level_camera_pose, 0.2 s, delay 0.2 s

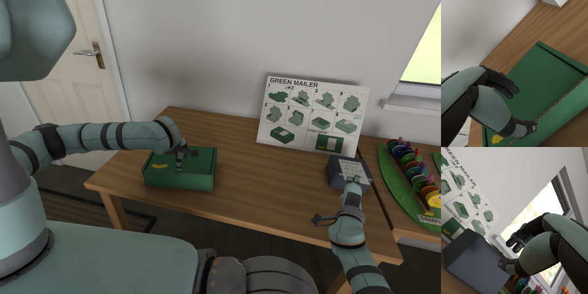R 420 484 479, 46 46 76, 21 -89 41, 19, tips 13 24 104, 18 56 106, 3 56 105. L -110 445 536, 1 100 7, -7 7 -100, 48, tips 13 -9 104, 18 -69 105, 4 -70 105. Base. Camera 1323, 2 58 81, 100 -3 0
R605621370546546576521411541019t500500500i500500500m500500500 L472611384501600507493507400048t500500500i500500500m500500500 B500500500

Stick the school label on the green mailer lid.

R610621369551544574525410536020t500499500m500499500
